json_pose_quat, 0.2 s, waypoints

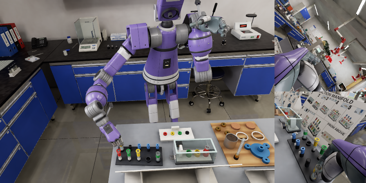R 461 -393 929, -9 24 -97, 94 34 0, 6, tips 15 31 124, 16 61 125, 7 44 70, -10 40 62. L 456 3 1467, 68 -73 7, -73 -68 -4, 96, tips 15 12 123, 21 -106 124, 4 -106 125, -13 -107 122. Base. Camera 1079 -380 1670, -81 13 -58, 20 98 -7
{"right": {"position": [0.461, -0.393, 0.929], "rotation": [0.106, -0.571, -0.811, -0.075], "gripper": 0.006, "thumb": [0.015, 0.031, 0.124], "index": [0.016, 0.061, 0.125], "middle": [0.007, 0.044, 0.070], "ring": [-0.010, 0.040, 0.062]}, "left": {"position": [0.456, 0.003, 1.467], "rotation": [0.282, 0.618, -0.285, 0.676], "gripper": 0.096, "thumb": [0.015, 0.012, 0.123], "index": [0.021, -0.106, 0.124], "middle": [0.004, -0.106, 0.125], "ring": [-0.013, -0.107, 0.122]}, "base": [0.000, 0.000, 0.000]}

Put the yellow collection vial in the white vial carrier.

{"right": {"position": [0.463, -0.389, 0.962], "rotation": [0.106, -0.567, -0.813, -0.075], "gripper": 0.000, "thumb": [0.016, 0.042, 0.121], "index": [0.017, 0.051, 0.122], "middle": [0.007, 0.044, 0.067], "ring": [-0.010, 0.040, 0.059]}, "left": {"position": [0.456, 0.004, 1.468]}}
